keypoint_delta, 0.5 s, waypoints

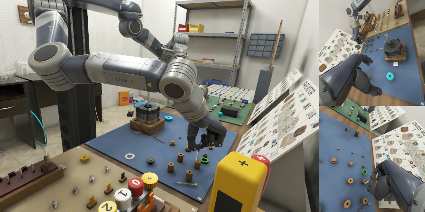R 132 271 443, 0 100 0, 85 0 53, 0, tips 18 37 106, 19 53 108, 6 44 69, -10 41 61, -22 40 55. L 84 179 802, 0 100 0, -4 0 100, 86, tips 15 4 124, 24 -97 125, 7 -97 125, -10 -40 66, -21 -39 59. Base. Camera 332, 2 32 95, 100 -6 0

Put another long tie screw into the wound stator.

R421375629504501503511499509t500502499i500498500m500500501r500500500l501499501 L500500500t500500500i500500500r500500500l500500500 B500500500
